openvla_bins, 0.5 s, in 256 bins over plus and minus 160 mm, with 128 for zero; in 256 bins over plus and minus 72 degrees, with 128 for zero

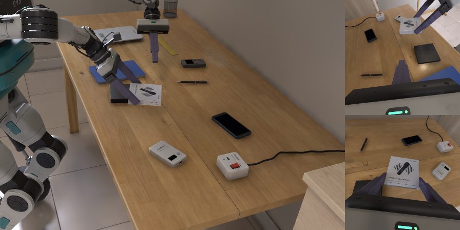R -128 -82 1404, 61 65 45, 1 55 -83, 113. L -70 -225 1603, 8 98 -19, -98 4 -18, 0. Base. Camera 817, 7 -83 -55

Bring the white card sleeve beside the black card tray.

147 92 219 129 117 121 217 154 126 134 128 128 128 0 128 128 128
